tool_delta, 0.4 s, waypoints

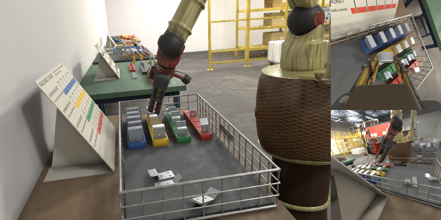R -54 310 1027, -24 83 51, 28 -44 85, 47. Base. Camera 500, -2 31 95, 100 6 0

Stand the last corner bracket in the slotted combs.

R508530522495491572490 B500500500
